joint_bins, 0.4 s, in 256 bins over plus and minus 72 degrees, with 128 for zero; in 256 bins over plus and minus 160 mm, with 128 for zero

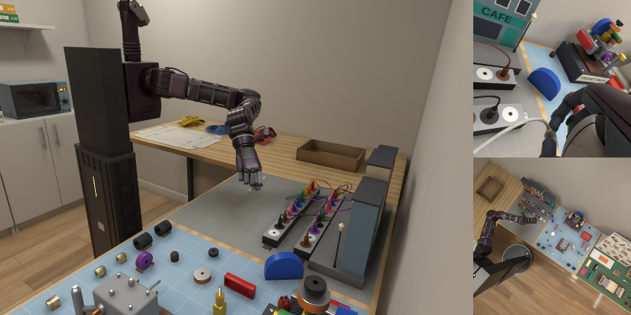R joints 75 47 104 106 -58 -58 -29, -12 -639 133, 5 -5 -100, -64 -77 0, 1, tips 15 30 90, 17 50 92, 5 38 52, -9 36 47, -18 35 43. Torso joints 663. Base. Camera -612 -1045 490, 74 58 -35, 63 -78 3

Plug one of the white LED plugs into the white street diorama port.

134 134 127 109 123 143 165 0 128 129 128 128 127 128 128 128 128 128 128 128 128 128 128 128 128 128 128
